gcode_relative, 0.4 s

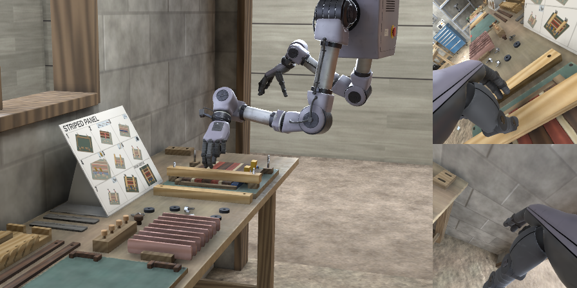R 480 -341 237, 0 0 -100, 100 0 0, 96, tips 15 -12 123, 26 105 124, 5 106 125, -16 106 122, -40 102 103. L 374 427 98, 0 0 -100, 17 -98 0, 42, tips 15 -18 124, 23 -75 125, 5 -75 125, -11 -40 66, -27 -38 59. Base. Camera -630 2303 597, 46 -87 -20, -88 -47 1

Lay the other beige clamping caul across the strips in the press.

T2 G91 G1 X-13.3 Y76.5 Z-4.8 A0.0 B0.0 C0.0 S42.6
